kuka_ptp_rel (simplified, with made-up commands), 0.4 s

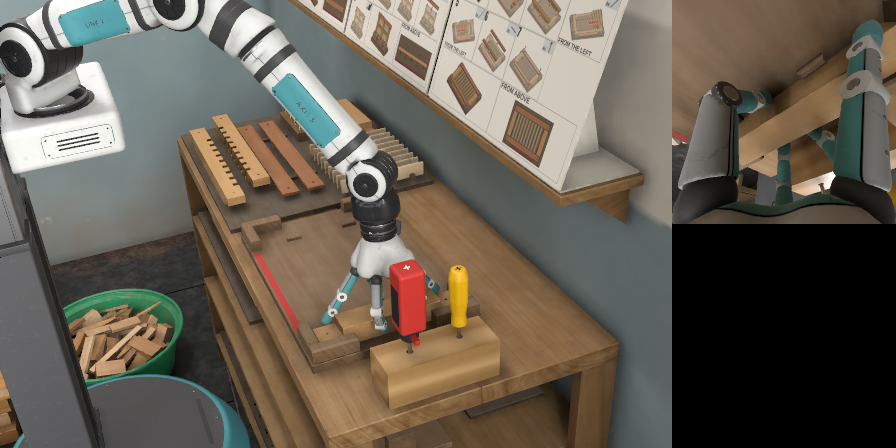R joints 45 65 73 -9 36 52, 511 -481 41, 1 -13 -99, -1 -99 13, 56, tips 0 -37 146, 102 -34 138, 21 28 145, -21 28 146, -101 -35 139. Torso joints 752. Base. Camera 96 -1531 882, 26 82 -50, 94 -35 -8

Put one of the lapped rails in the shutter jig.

PTP_REL {A1 -1.79, A2 -6.49, A3 6.31, A4 -0.67, A5 -0.14, A6 -0.12}
GRIP(53.8)
SET_index({index_x -1.0, index_y 0.3, index_z 0.7})
SET_middle({middle_x -0.5, middle_y -0.4, middle_z -0.1})
SET_ring({ring_x 1.3, ring_y -0.2, ring_z 0.0})
SET_little({little_x -2.2, little_y 0.3, little_z -1.4})
